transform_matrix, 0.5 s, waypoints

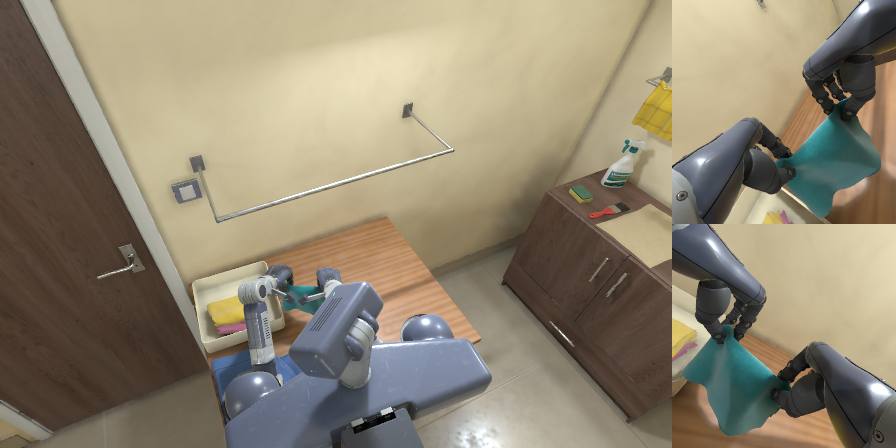R 501 -76 999, 29 0 -96, 95 -12 29, 3, tips 19 33 124, 22 52 126, 8 50 126, -13 47 122, -28 49 109. L 549 31 997, 18 -21 -96, -73 62 -28, 4, tips 15 -32 124, 22 -50 126, 8 -52 127, -12 -47 122, -27 -87 110. Base. Camera -284 152 2159, 65 -23 -72, -34 -94 0
right matrix: 0.112 0.950 0.291 0.501 0.993 -0.118 0.005 -0.076 0.039 0.288 -0.957 0.999; gripper: 0.003; thumb: 0.019 0.033 0.124; index: 0.022 0.052 0.126; middle: 0.008 0.050 0.126; ring: -0.013 0.047 0.122; little: -0.028 0.049 0.109
left matrix: -0.655 -0.733 0.181 0.549 -0.754 0.621 -0.214 0.031 0.045 -0.277 -0.960 0.997; gripper: 0.004; thumb: 0.015 -0.032 0.124; index: 0.022 -0.050 0.126; middle: 0.008 -0.052 0.127; ring: -0.012 -0.047 0.122; little: -0.027 -0.087 0.110
base: 0.000 0.000 0.000

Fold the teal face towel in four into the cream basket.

right matrix: -0.048 0.926 0.375 0.541 0.999 0.039 0.033 -0.002 0.016 0.376 -0.927 1.002; gripper: 0.000; thumb: 0.020 0.071 0.105; index: 0.018 0.027 0.113; middle: 0.005 0.040 0.120; ring: -0.013 0.048 0.121
left matrix: -0.528 -0.796 0.297 0.569 -0.849 0.487 -0.204 0.112 0.018 -0.360 -0.933 1.002; gripper: 0.000; thumb: 0.020 -0.070 0.106; index: 0.018 -0.027 0.114; middle: 0.005 -0.038 0.119; ring: -0.012 -0.047 0.121; little: -0.028 -0.088 0.110
